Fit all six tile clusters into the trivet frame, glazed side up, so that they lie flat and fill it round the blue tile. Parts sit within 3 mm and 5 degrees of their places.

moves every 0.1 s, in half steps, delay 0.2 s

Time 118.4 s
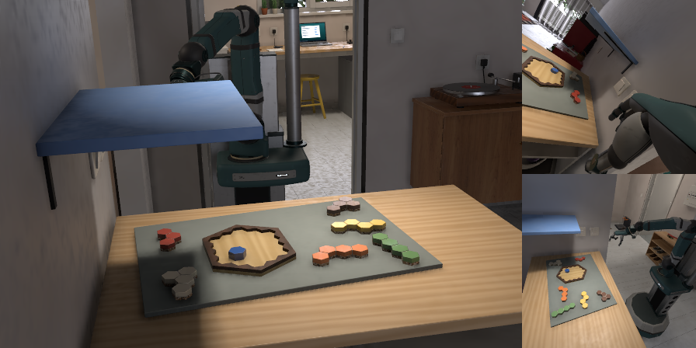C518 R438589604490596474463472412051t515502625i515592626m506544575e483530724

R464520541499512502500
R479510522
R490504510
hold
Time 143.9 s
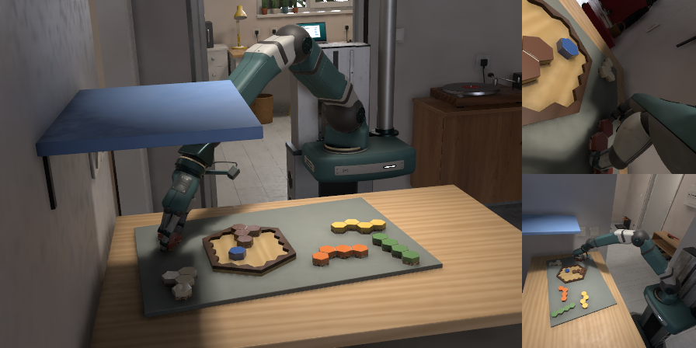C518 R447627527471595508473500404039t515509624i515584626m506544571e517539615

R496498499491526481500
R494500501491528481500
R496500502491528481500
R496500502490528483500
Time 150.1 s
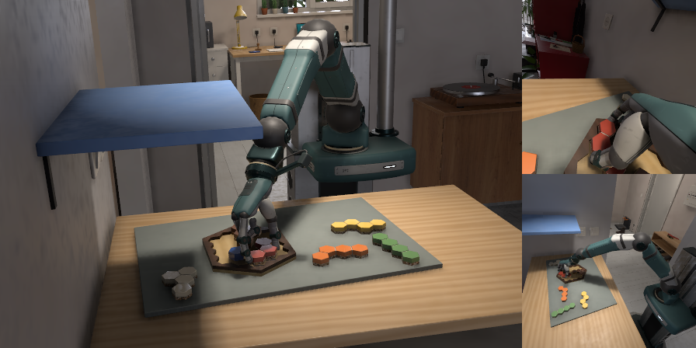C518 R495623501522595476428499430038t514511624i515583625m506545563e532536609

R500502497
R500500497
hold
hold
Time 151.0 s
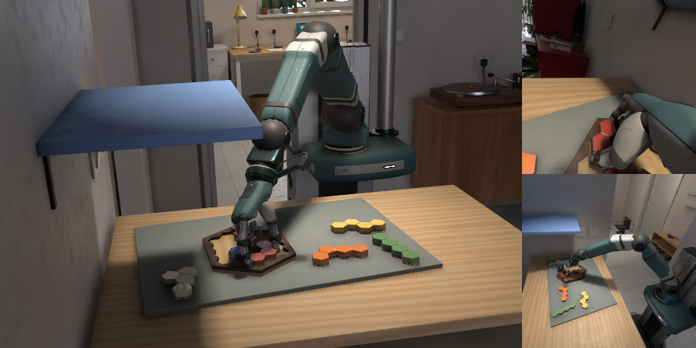C518 R495624500522595476428499430038t514511624i515583625m506545563e532536608

R500486500t500495500i500505500m500499503
R504474501t501496500i500505500m500499506
R531470508498498499500t501498500i500502500
R561472514497496498500m500500506
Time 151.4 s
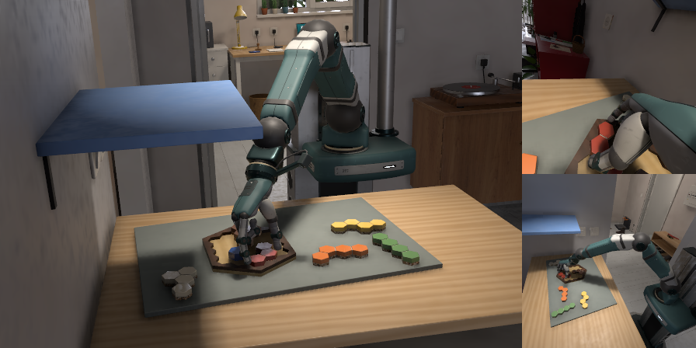C518 R496622500522595476428499430045t514506624i515588625m506544564e532536609

R587482520495494497500m500500506
R599492523495494494500
R606500523495492494500m500500503
R608500525496490495500
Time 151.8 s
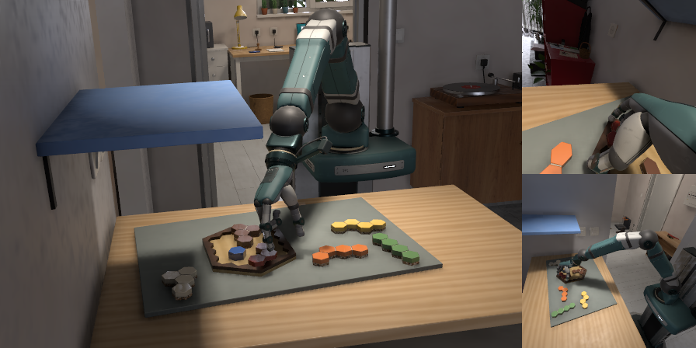C518 R509617503525593474431499428047t515505624i515589625m506543572e538530613

R609500523497490493500
R607500522496490492500
R607502522496490492500
R604502522497490493500
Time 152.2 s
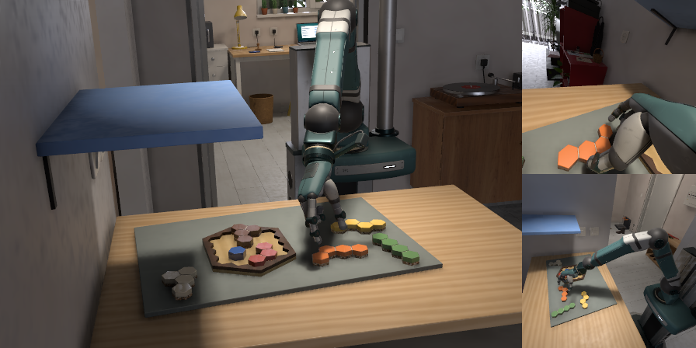C518 R531617508531591473436499424047t515505624i515589625m506543574e546524619

R595506521497490493500
R583510517496490495500
R562514512498492496500
R539514508
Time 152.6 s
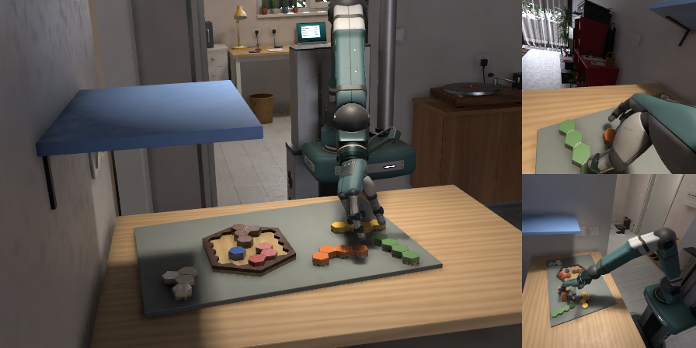C518 R552618513537589473441500419047t515505624i515589625m506543574e552521623

R518510503
R507504500
R503500500500500500500
hold
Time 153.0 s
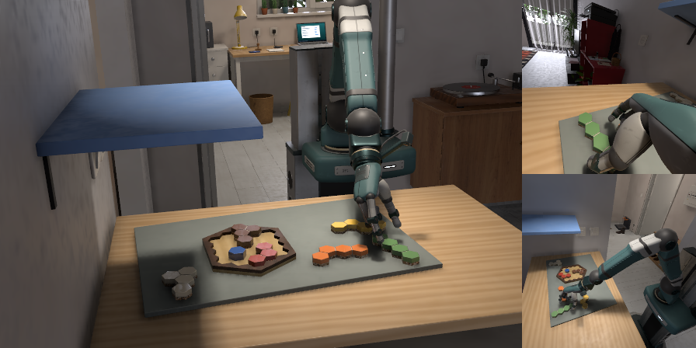C518 R558620514539588473443500418047t515505624i515589625m506543574e554521623

R500498500t500497500i500503500
R500486500
R494474498
R463474496497498508500
R430482495496498517500
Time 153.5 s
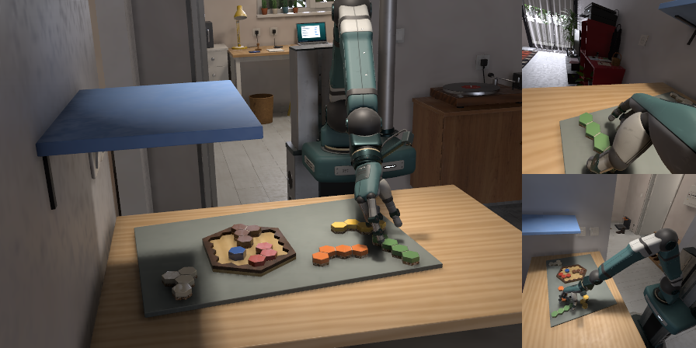C518 R559620514539588473444500417049t515503624i515591625m506543574e554521624

R405492492495496521500t500499500
R396496491494496525500
R392498490496496527500
R388498492496496527500
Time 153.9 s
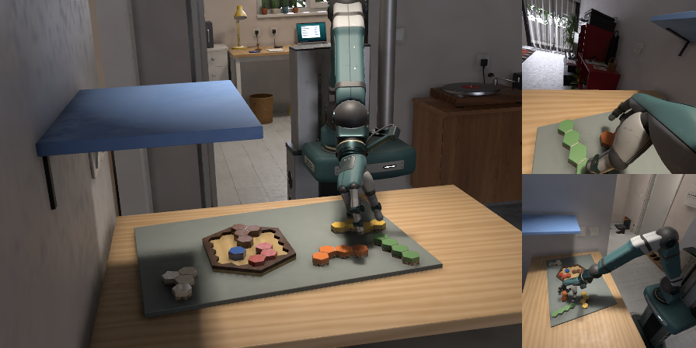C518 R546615513530591471445492417051t515502624i515592625m506543574e551520625

R386500491498496528500
R389500490498496528500
R389500490499496529500
R393500493500496527500
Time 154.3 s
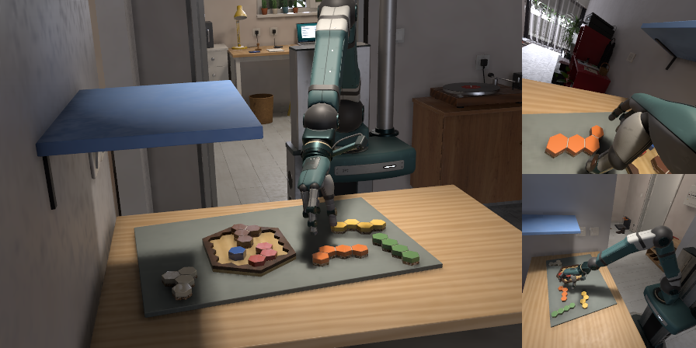C518 R523615511513594470450480416051t515501624i515592625m506543574e545522623

R400502493500498524500
R411504494501498523500
R435506495500498517500
R458510497499498512500
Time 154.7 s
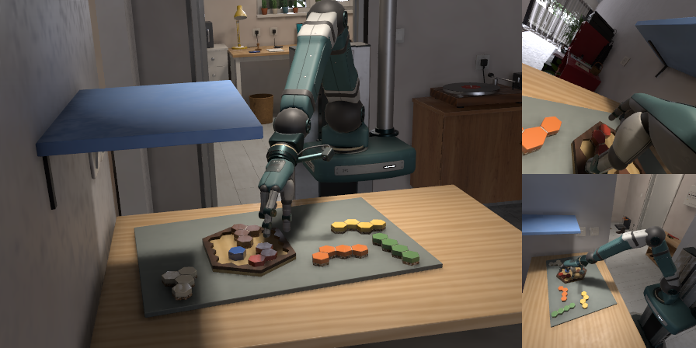C518 R500616509495595470457471414051t515501624i515592625m506543574e538525619

R478514499
R492520501500500503500
R499522502
R501520498500500500500
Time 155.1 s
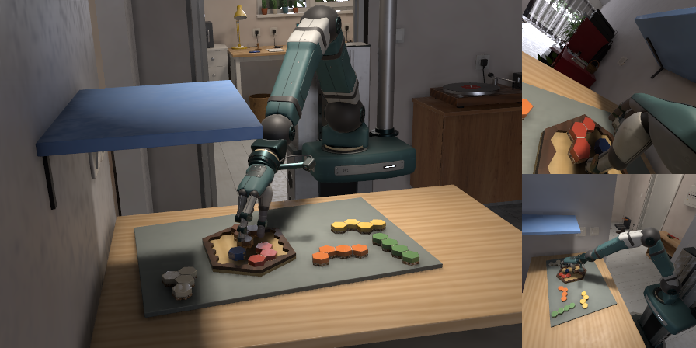C518 R490618508487595470461467414051t515501624i515592625m506543574e534528617

R502514497
R503504495
R503500495
R503500495
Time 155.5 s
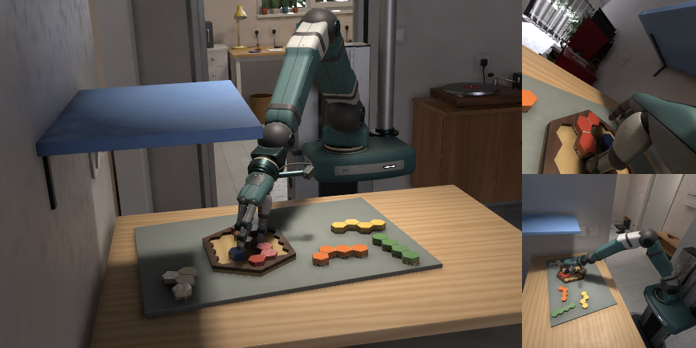C518 R490622508487595470462467414051t515501624i515592625m506543574e534530615

R502500497500500500500
R502498497
hold
R501500498
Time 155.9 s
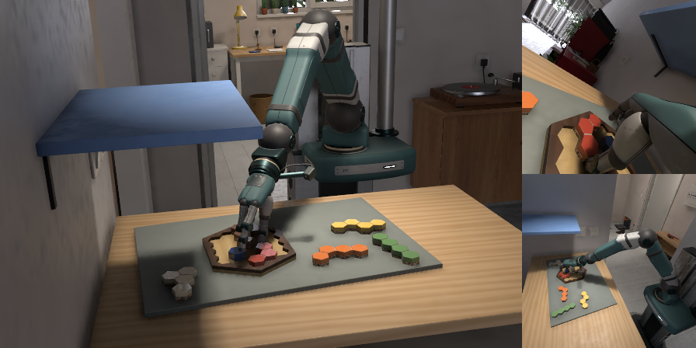C518 R491622507487595470462467414051t515501624i515592625m506543574e534530615

R499498502
R497496508
R496486509
R495476507
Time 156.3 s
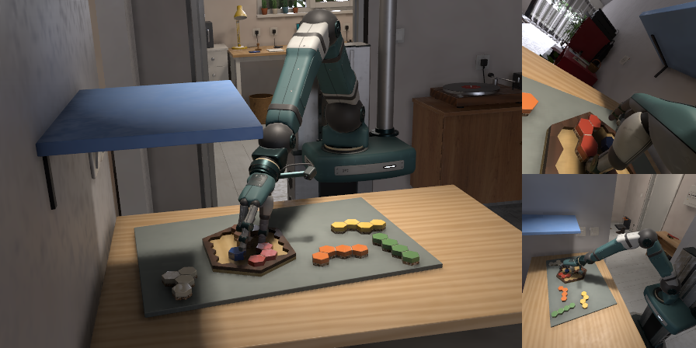C518 R491621507487595470462467414051t515501624i515592625m506543574e534530615

R498476503
R499480502
hold
hold
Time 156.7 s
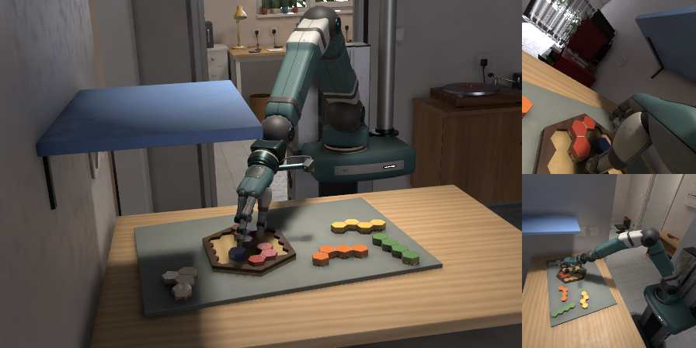C518 R490617508487595470462467414051t515501624i515592625m506543574e534528617

R500500500
R500500500500500500500
R502500501t500506500i500494500
R513500502500500497500t500501500i500499500
R528500502499502492500t500504500i500496500m500500498
R553500505499502484500t500504500i500495500m500500501
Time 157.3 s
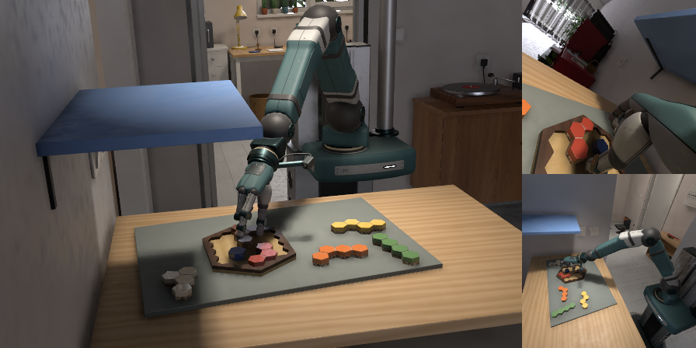C518 R490616508487595470462467414050t515502624i515591625m506543574e535528618

R576500507499502480500i500495500m500500501
R594500510500502476500t500504500i500495500
R602502508500504473500t500504500i500497500
R606502509500504473500
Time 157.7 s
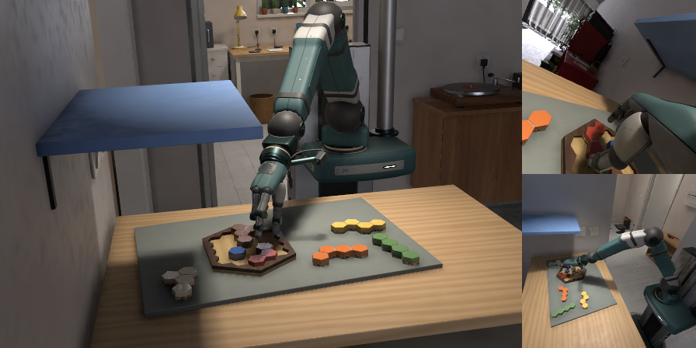C518 R501616509496595470457471414042t515507624i515585625m506543574e538525619

R606502509502504472500t501500500i500498500
R606502509502504472500t500503500i500495500m500500498
R606504509504504473500t500501500i500498500m500500499
R605504508503502475500t500504500i500497500m500500498
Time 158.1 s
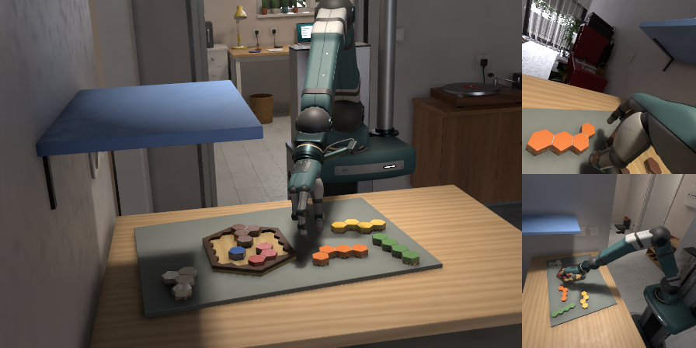C518 R523617511513594470450480416037t515510624i515582625m506543574e545522622

R602504508505502476500t500501500i500502500m500500501
R596506507505502479500
R584510506505502482500
R561516504505502486500
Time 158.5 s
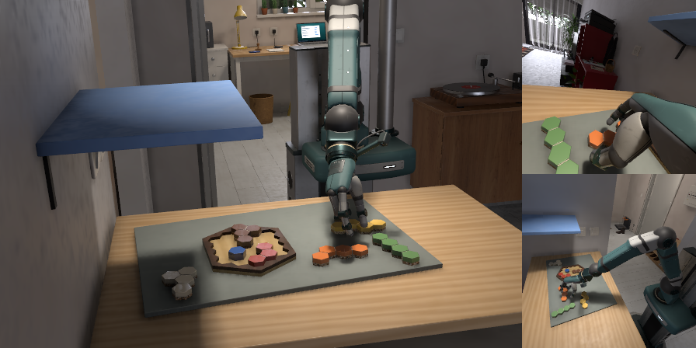C518 R545617513530591471445491417033t515513624i515579625m506543573e551520624

R538516502501502491500i500501500
R516510502501500496500
R507504500
hold
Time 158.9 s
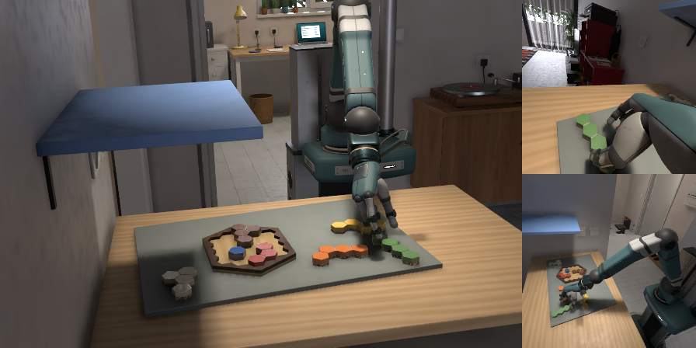C518 R558620514539588473443500418035t515513624i515581625m506543574e554521623

hold
R500506500t500505500i500495500
R500512500
R500522500i500495500
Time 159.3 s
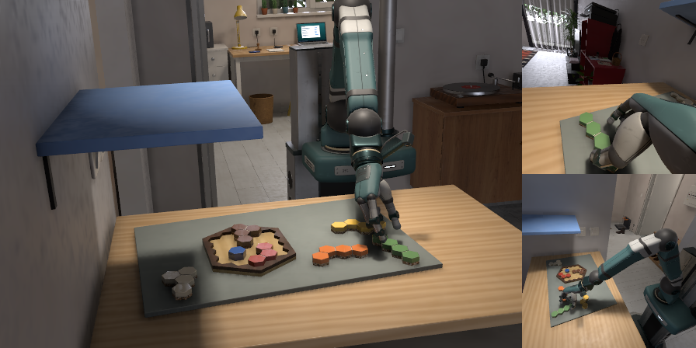C518 R559621514539588474444500417035t515513624i515581625m506543574e554521623

R500526500t500504500i500495500
R500522500t500504500i500495500
R499516502t500504500i500495500
Rt500504500i500494500
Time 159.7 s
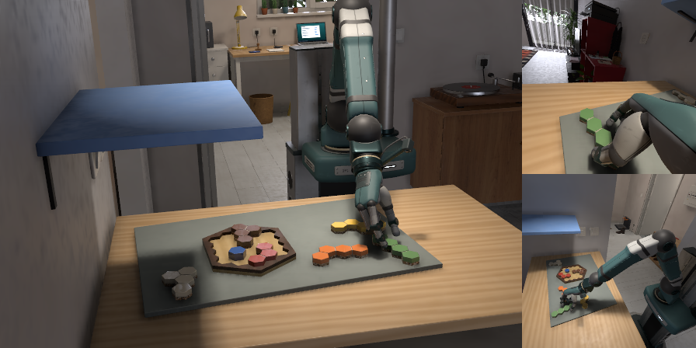C518 R559625514539588474444500417027t515517625i515576626m506543574e554522621

Rt500504500i500494500
R498500499t500505500i500494500
Rt500505500i500499500
R500500500t500505500
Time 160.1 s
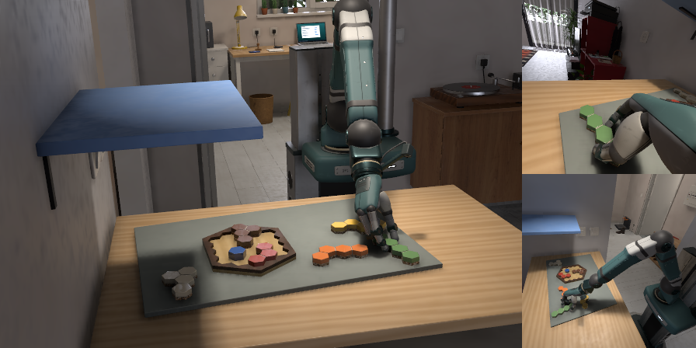C518 R559627515539588474444500417020t515522625i515570626m506543574e554523620

Rt500503499i501495499m500500499
R501500498502494504500i501493498m500500497
R501500498506490509500t500502499i501491498
R502498497510484514500t500504499i500494499m500500497
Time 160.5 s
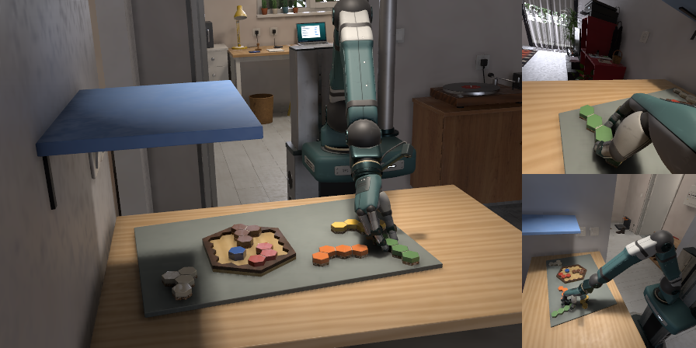C518 R559627514539588474444500417016t515525625i515568626m506543574e554523619

R502498497510480517500m500500497
R502498497511476520500
R504498498509476519500
R504498498506480516500
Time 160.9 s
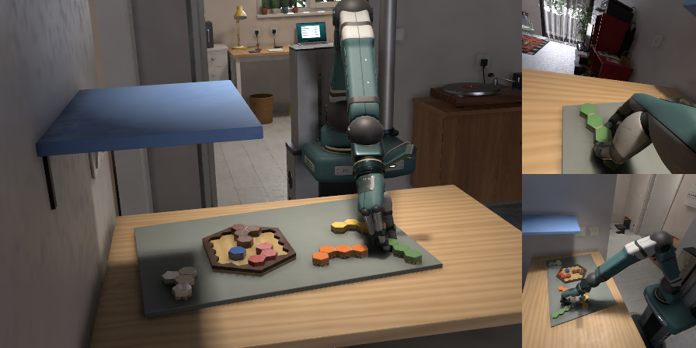C518 R559627514531594484455500411016t516524624i515566625m506544570e555524619

R501500498504486512500
R500500500503492507500
hold
hold
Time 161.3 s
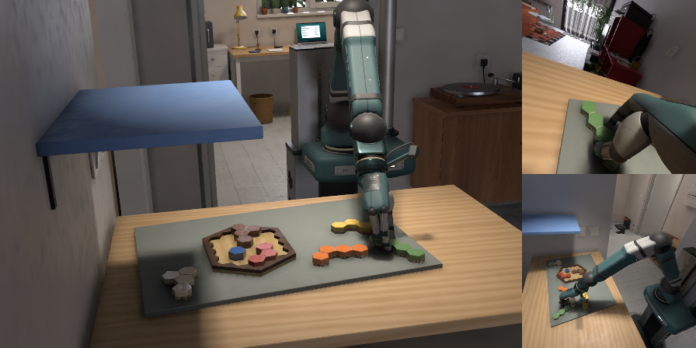C518 R559627514523597492467500406016t516524624i515566625m506544569e555524618

Rt500507499i501493499
R500498500t501514497i502487496m500500499
R500488500t501522494i503479493m500500497
R497474500t502524493i504478492
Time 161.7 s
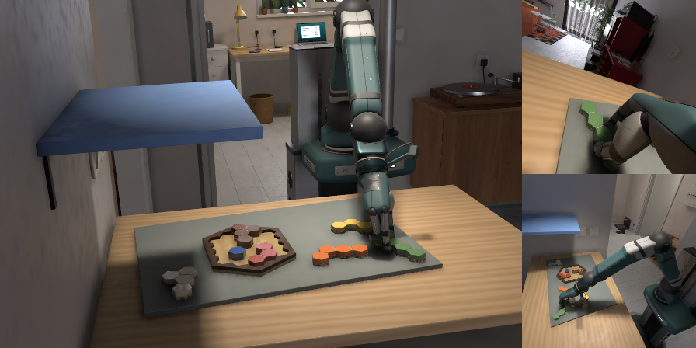C518 R559627514522597492467500405016t515524624i515566626m506544569e555524618

R480458503500504500500m500500497
R458448507500510500500m500500497
R433460511500516497500i502478492
R411476515500520497500m500501498
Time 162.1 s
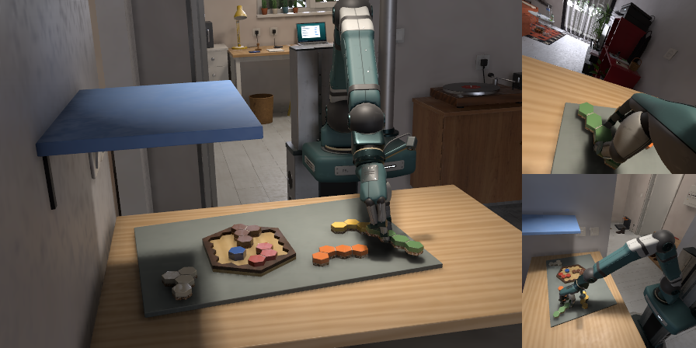C518 R556620515522597492466500406014t515525624i517565625m506544566e554523620

R398492519500522497500
R394498518498522499500
R391500519498524499500
R391500519498524499500
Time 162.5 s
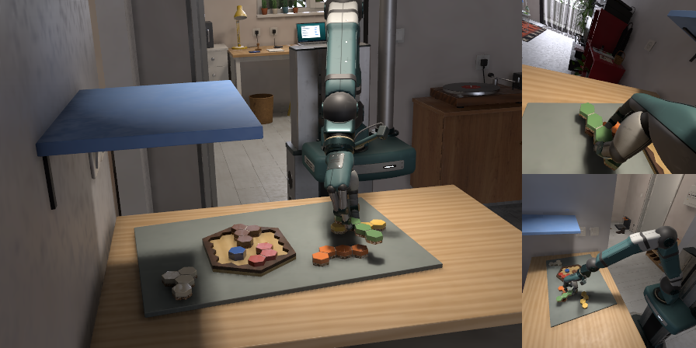C518 R538616518523597488452500412014t515525624i515565625m507545563e550520625

R394500518498524499500
R398502519498522499500
R404504518498520499500
R417508517498518499500
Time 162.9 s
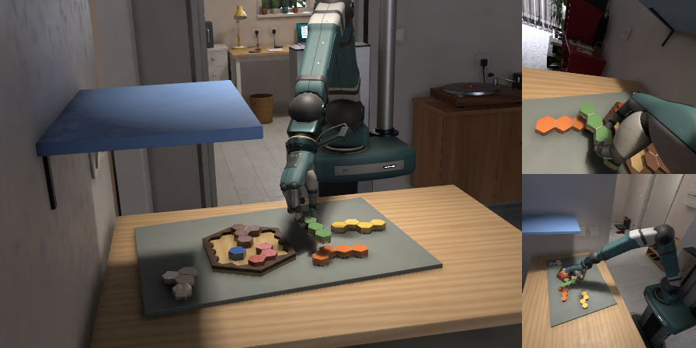C518 R516616521522596483438500422015t515525624i515565625m507545563e544520626

R442510513500512500500
R465512507500506500500
R483508503
R492504501500502500500
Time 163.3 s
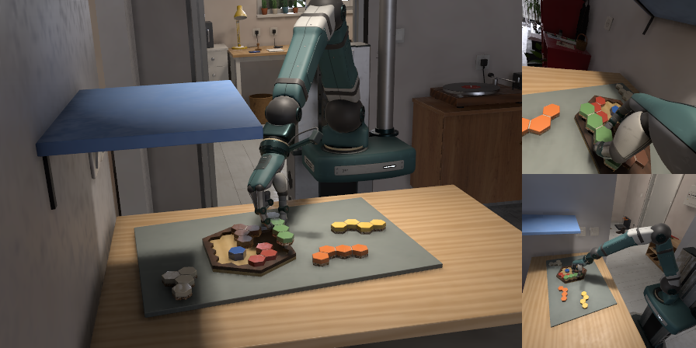C518 R502618524521596480430500429015t515525624i515565625m507545563e539521626

hold
R497500500
hold
hold
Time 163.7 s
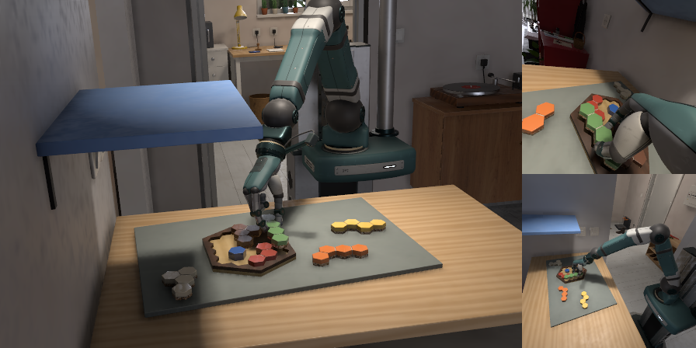C518 R500619524521596480429500430015t515525624i515565625m507545563e538522625

hold
R500500500499500502500
R501500498498498503500
R501500498498498503500
R500502497498498503500
hold
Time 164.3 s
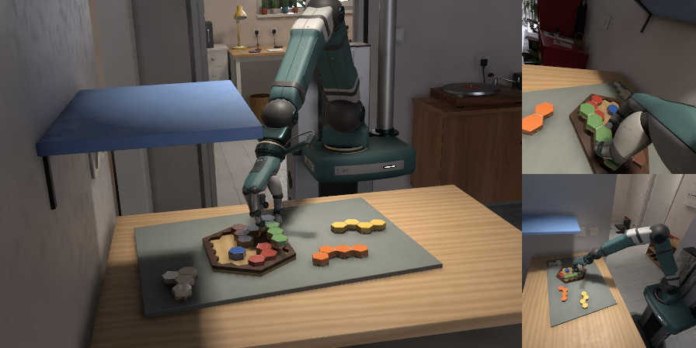C518 R500619524520596479429499429015t515525624i515565625m507545563e538522625

R500504500
R502506501
R502506501
R500508500
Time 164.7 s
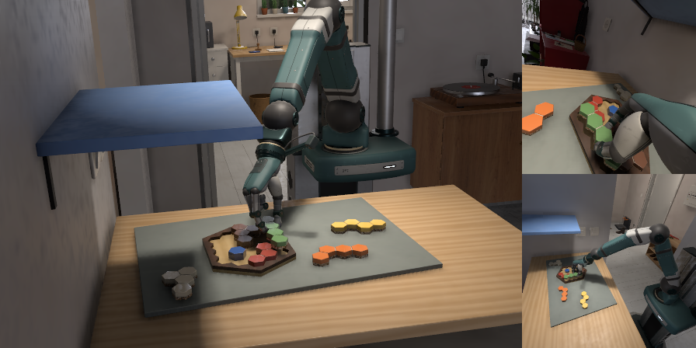C518 R499620524519596478430497429015t515525624i515565625m507545563e538522625

R500510500
R500510500
R500510500
R500508500
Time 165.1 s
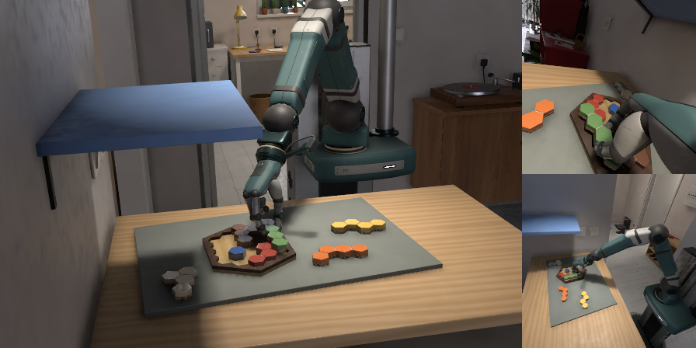C518 R499621524519596478430497429015t515525624i515565625m507545563e537523624

R500506500
R500504500
R500504500
hold
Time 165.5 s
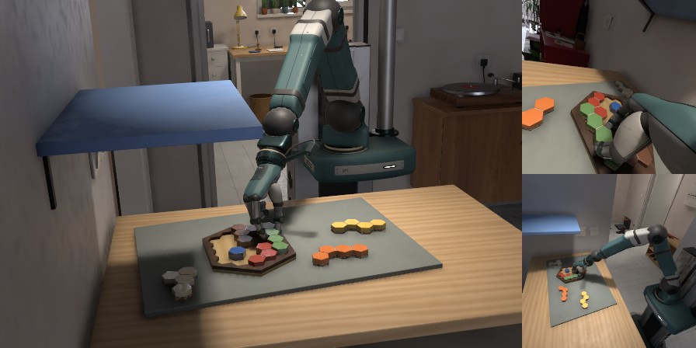C518 R499623524519596478430497429015t515525624i515565625m507545563e537523623

hold
Rt502512497i502489497
Rt500499500i500499500
Rt500498500i500502500
R502498501t500496500i500504500
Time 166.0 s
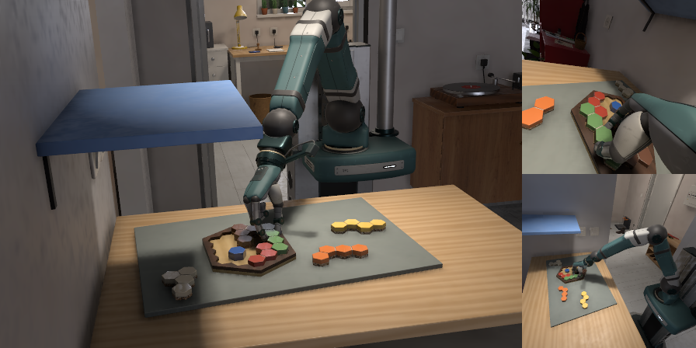C518 R499624524519596478430498429015t515525624i515565625m507545563e537523623

R502486501t500495500i500506500m500500502
R506472499499498502500t500495500m500500506
R528468498497488508500t500499500m500498507
R554472496495478514500m500499507
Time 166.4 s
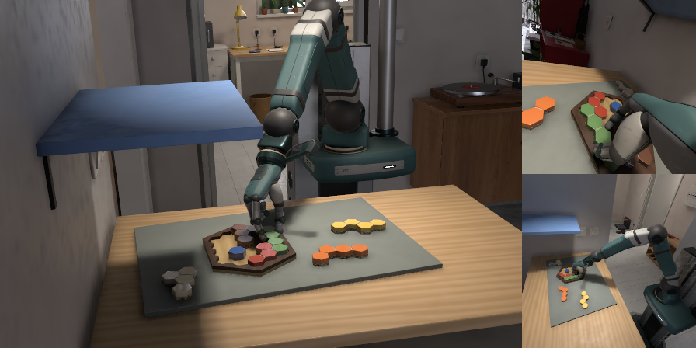C518 R500623524519596478430498429021t515522624i515570626m507545563e537523624

R571480496495472518500m500500505
R578490497493470520500m500500502
R580498498493468520500m500500502
R581500496493470520500i500499500
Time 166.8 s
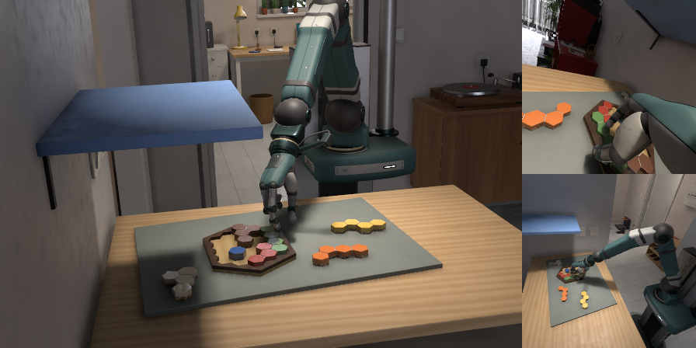C518 R509617523513597478441489420023t515520624i515573626m507543572e542520628

R581500496493470520500m500500502
R581500496492470519500
R581500496491470520500
R576502497492472519500
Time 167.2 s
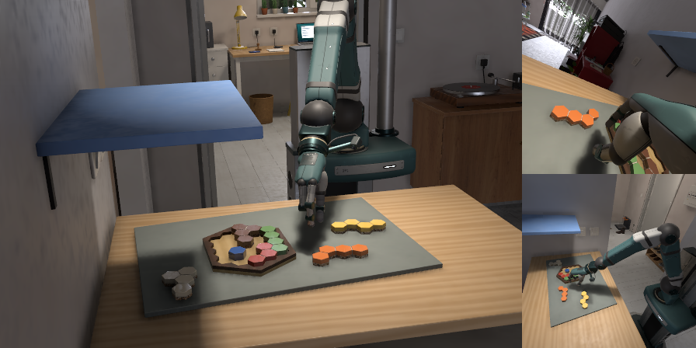C518 R525617523504597475463478410022t515521624i515573626m507543574e547518630

R558502497494480513500
R538500498494486508500
R520500499
hold
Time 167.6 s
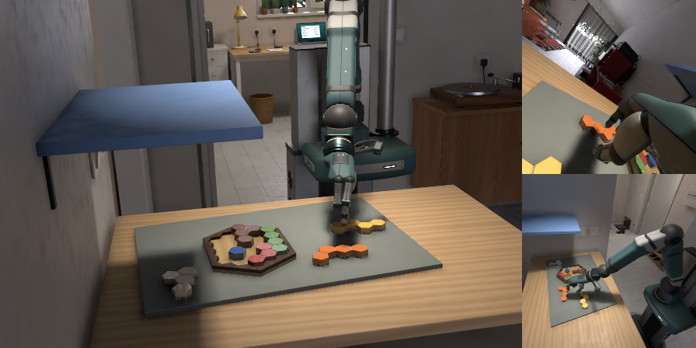C518 R539617522497595469484469406022t515521624i515572626m507543574e551517631

hold
hold
Rt500495500i500506500
R500502500t500483500i500517500
Rt500473500i500524500
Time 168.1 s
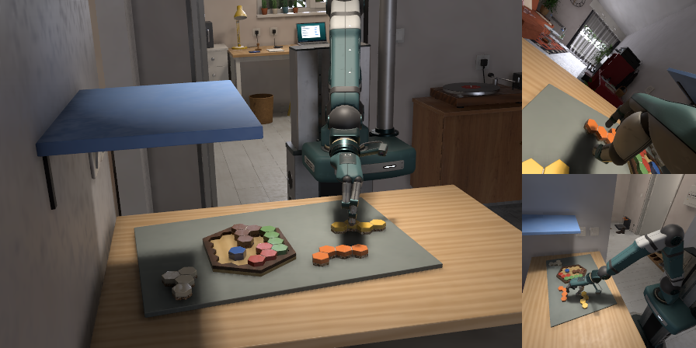C518 R541617522496594468488467406022t515521624i515573626m507543574e552517631

R500502500t500479500
R501510498t500487499i500513499
R503520500
R500528503t500498500
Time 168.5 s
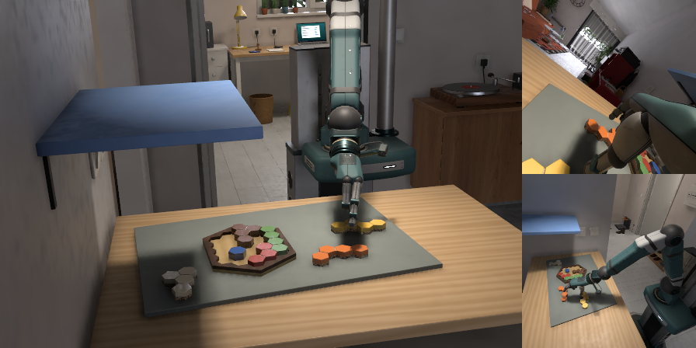C518 R541617522496594468488467406059t515496625i515596626m507543574e552517631

R497528508
R491518513
R486508520500502500500
R483502527500504500500
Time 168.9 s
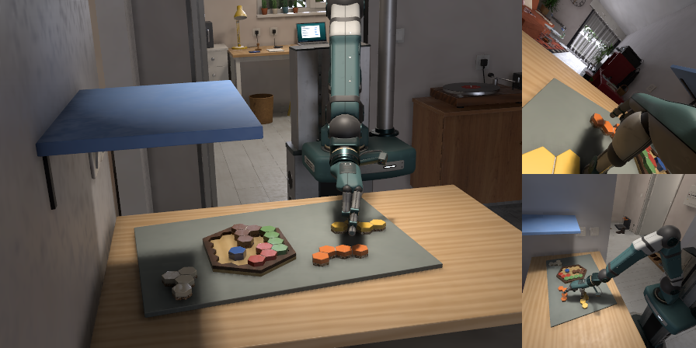C518 R541623523496595468487467406064t515493624i515601625m507543574e551519628

R481500533500504500500
R482498536500504500500
R485500538500504500500
R489500539500504500500
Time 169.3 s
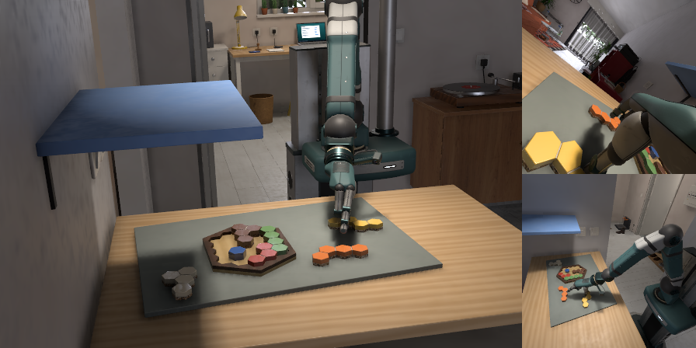C518 R538623528495594468485467407063t515494625i515601625m507543574e551517630

R492500539
R497500539502502501500
R500500542
R506500541
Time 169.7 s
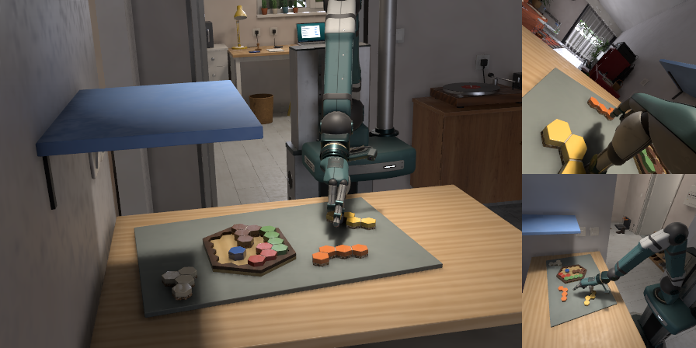C518 R536623537494594468483467407063t515494625i515601625m507543574e551515635

R509500539
R515500538501498498500
R517500534
R518500530500498500500
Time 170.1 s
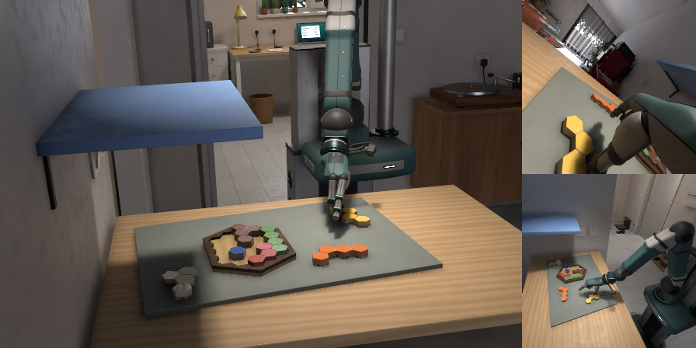C518 R537623545494595468483467407063t515494625i515601625m507543574e552513641

R515498520500496500500
R507492510
R499484502500500500500
R497478498
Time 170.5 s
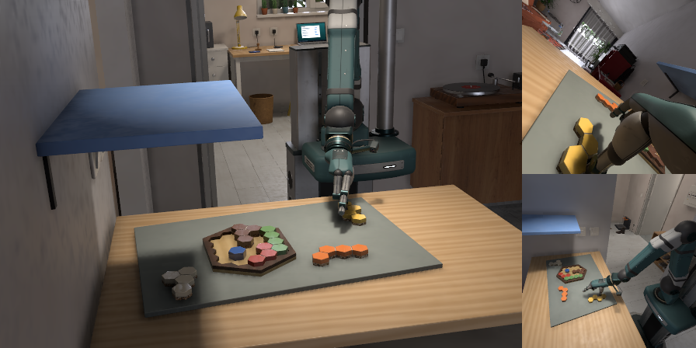C518 R540623551494594468484467407063t515494625i515601625m507543574e553512646

R497476498
R498484499
R500494500
hold
